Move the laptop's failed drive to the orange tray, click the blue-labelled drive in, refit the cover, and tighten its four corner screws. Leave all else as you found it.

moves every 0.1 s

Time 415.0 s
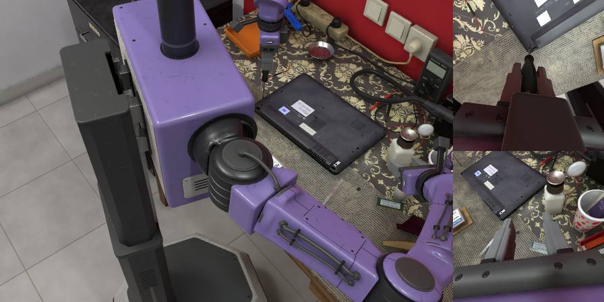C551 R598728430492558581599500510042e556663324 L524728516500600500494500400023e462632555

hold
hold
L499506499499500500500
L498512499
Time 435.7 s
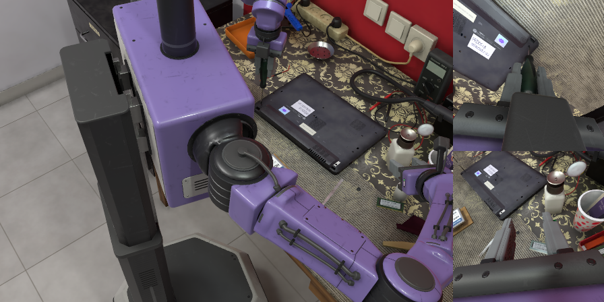C551 R598728430492558581599500510042e556663324 L522733513499600500410499543023e457652560

L496499501500584499500
L496500502500584500500
L496500503500584500500
L497500503500584500500
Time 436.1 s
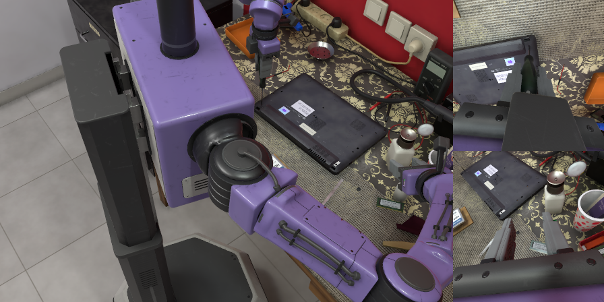C551 R598728430492557581599500510042e556663324 L520733514500600500477500597023e455651560

L498500504500584500500
L499500504500585500500
L500500504500585500500
L502500504500585500500
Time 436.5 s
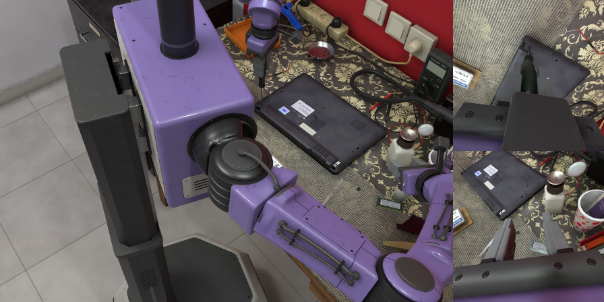C551 R598728430492558581599500510042e556663324 L520733515500600500552500585023e454650559

L503499504500584500500
L503499503500584500500e504493499
L504499503500584500500
L503500502500584500500
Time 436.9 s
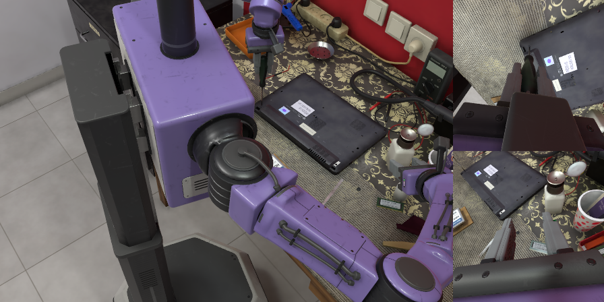C551 R598728430492558581599500510042e556663324 L521733516500600500600500501023e455647559

L504500501500584500500
L504500500500584500500
L504500499500584500500
L504499498500585500500
